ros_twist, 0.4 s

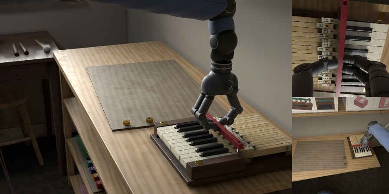R 803 -706 89, -4 0 -100, -100 0 4, 8, tips 0 -16 158, 15 15 159, -15 14 160. Base. Camera 173 -1884 714, 30 88 -37, 94 -33 -1

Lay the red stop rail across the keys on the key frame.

twist: {linear: {x: -0.001, y: -0.002, z: -0.022}, angular: {x: 0.00, y: 0.00, z: 0.00}}
gripper: {position: 0.000}
thumb: {thumb_x: 0.000, thumb_y: 0.000, thumb_z: 0.000}
index: {index_x: 0.000, index_y: 0.000, index_z: 0.000}
middle: {middle_x: 0.000, middle_y: 0.000, middle_z: 0.000}
cmd_vel: {linear: {x: 0.000, y: 0.000}, angular: {z: 0.000}}
